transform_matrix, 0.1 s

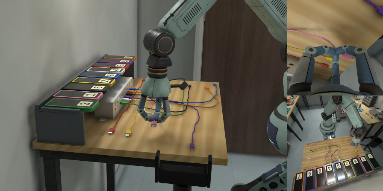R 448 258 48, 4 -2 -100, 12 99 -1, 0, tips 0 -7 133, 8 5 133, -5 4 133. Base. Camera 321 1302 474, 15 -94 -31, -99 -16 1
matrix: -0.992 0.119 0.035 0.448 0.119 0.993 -0.016 0.258 -0.037 -0.012 -0.999 0.048; gripper: 0.000; thumb: 0.000 -0.007 0.133; index: 0.008 0.005 0.133; middle: -0.005 0.004 0.133
base: 0.000 0.000 0.000

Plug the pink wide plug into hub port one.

matrix: -0.960 0.277 0.031 0.442 0.276 0.961 -0.034 0.252 -0.039 -0.024 -0.999 0.051; gripper: 0.013; thumb: 0.000 0.010 0.119; index: -0.015 -0.008 0.111; middle: 0.016 -0.009 0.110
